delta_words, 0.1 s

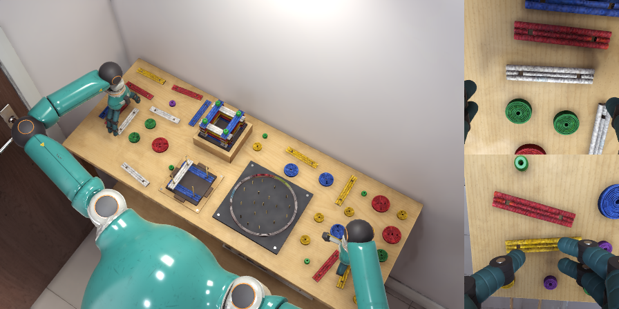R 295 1527 474, 0 100 1, 41 -1 91, 32, tips 0 -25 146, 12 24 147, -12 24 147. L -400 1545 998, -1 100 -1, 50 1 86, 126, tips 0 74 145, 12 -72 147, -12 -73 147. Base. Camera 1612, -2 88 48, 100 2 0

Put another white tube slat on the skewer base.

R open 1t500500500i500499500m500500500 L left 14 away 15 tipaway 0t500501500i500500500m500500500
